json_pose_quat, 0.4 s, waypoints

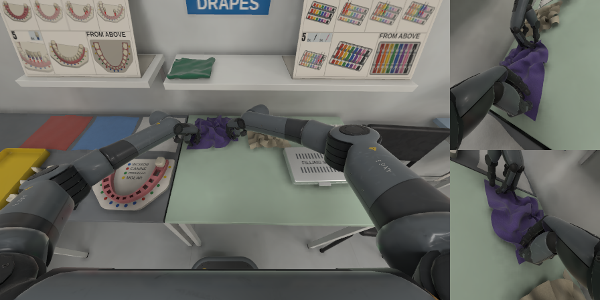R 697 -41 795, 1 0 -100, 65 76 1, 0, tips 17 40 122, 24 56 124, 6 56 123, -14 42 57. L 657 157 797, -1 0 -100, -69 72 1, 12, tips 17 -33 123, 25 -62 125, 6 -61 124, -13 -40 67. Base. Head 0 52. Camera 124 0 1421, 62 0 -79, 0 -100 0
{"right": {"position": [0.697, -0.041, 0.795], "rotation": [0.004, 0.345, 0.938, 0.002], "gripper": 0.000, "thumb": [0.017, 0.040, 0.122], "index": [0.024, 0.056, 0.124], "middle": [0.006, 0.056, 0.123], "ring": [-0.014, 0.042, 0.057]}, "left": {"position": [0.657, 0.157, 0.797], "rotation": [0.005, 0.372, -0.928, -0.002], "gripper": 0.012, "thumb": [0.017, -0.033, 0.123], "index": [0.025, -0.062, 0.125], "middle": [0.006, -0.061, 0.124], "ring": [-0.013, -0.040, 0.067]}, "base": [0.000, 0.000, 0.000], "head": [0.001, 0.909]}

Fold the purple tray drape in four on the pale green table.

{"right": {"position": [0.697, -0.041, 0.792], "rotation": [0.002, 0.345, 0.938, 0.000], "thumb": [0.018, 0.050, 0.119], "index": [0.024, 0.051, 0.122], "middle": [0.006, 0.051, 0.121], "ring": [-0.013, 0.043, 0.056]}, "left": {"position": [0.657, 0.159, 0.801], "rotation": [0.008, 0.373, -0.928, -0.007], "gripper": 0.027, "thumb": [0.017, -0.026, 0.123], "index": [0.025, -0.069, 0.125], "middle": [0.006, -0.067, 0.124], "ring": [-0.013, -0.040, 0.066]}, "head": [0.005, 0.908]}
